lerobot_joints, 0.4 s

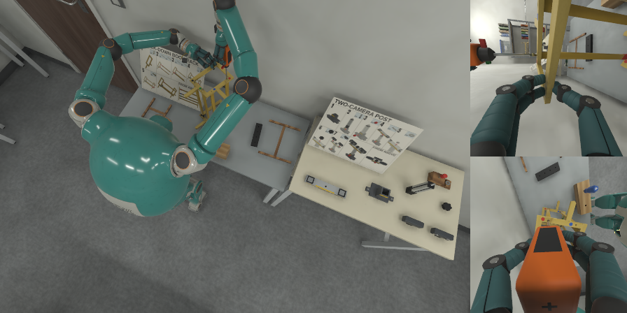R joints 136 57 -95 72 -56 102 55, 499 -170 501, -2 0 -100, -98 20 2, 35, tips 0 -26 145, 12 26 146, -12 26 146. L joints 99 42 -90 65 2 57 83, 550 -69 342, -18 -95 -25, 4 25 -97, 4, tips 0 10 145, 12 -11 146, -12 -11 146. Torso joints 465. Base. Camera -155 -489 1295, 31 12 -94, 40 -92 1
{"right_j1.pos": 135.6, "right_j2.pos": 56.8, "right_j3.pos": -95.2, "right_j4.pos": 72.3, "right_j5.pos": -55.6, "right_j6.pos": 102.3, "right_j7.pos": 55.2, "right_grip.pos": 28, "right_thumb_x.pos": 0.0, "right_thumb_y.pos": -26.3, "right_thumb_z.pos": 144.6, "right_index_x.pos": 11.5, "right_index_y.pos": 25.9, "right_index_z.pos": 145.7, "right_middle_x.pos": -11.5, "right_middle_y.pos": 26.1, "right_middle_z.pos": 146.1, "left_j1.pos": 98.8, "left_j2.pos": 42.0, "left_j3.pos": -89.7, "left_j4.pos": 64.5, "left_j5.pos": 1.7, "left_j6.pos": 56.8, "left_j7.pos": 83.0, "left_grip.pos": 3, "left_thumb_x.pos": 0.0, "left_thumb_y.pos": 10.2, "left_thumb_z.pos": 145.1, "left_index_x.pos": 11.5, "left_index_y.pos": -11.2, "left_index_z.pos": 146.0, "left_middle_x.pos": -11.5, "left_middle_y.pos": -11.1, "left_middle_z.pos": 146.2, "t1.pos": 465.3, "forward.pos": 0.0, "left.pos": 0.0, "turn_left.pos": 0.0}

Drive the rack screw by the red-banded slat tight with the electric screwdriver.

{"right_j1.pos": 135.2, "right_j2.pos": 57.2, "right_j3.pos": -95.3, "right_j4.pos": 73.5, "right_j5.pos": -55.7, "right_j6.pos": 101.7, "right_j7.pos": 55.6, "right_grip.pos": 16, "right_thumb_x.pos": 0.0, "right_thumb_y.pos": 5.9, "right_thumb_z.pos": 130.6, "right_index_x.pos": 11.5, "right_index_y.pos": -2.6, "right_index_z.pos": 134.2, "right_middle_x.pos": -11.5, "right_middle_y.pos": -0.5, "right_middle_z.pos": 136.2, "left_j1.pos": 99.1, "left_j2.pos": 42.0, "left_j3.pos": -89.9, "left_j4.pos": 64.5, "left_j5.pos": 1.5, "left_j6.pos": 56.8, "left_j7.pos": 83.2, "left_grip.pos": 0, "left_thumb_x.pos": 0.0, "left_thumb_y.pos": -21.6, "left_thumb_z.pos": 123.8, "left_index_x.pos": 11.5, "left_index_y.pos": 13.5, "left_index_z.pos": 133.4, "left_middle_x.pos": -11.5, "left_middle_y.pos": 15.5, "left_middle_z.pos": 132.6, "t1.pos": 464.8, "forward.pos": -0.1, "left.pos": -0.1, "turn_left.pos": 0.0}
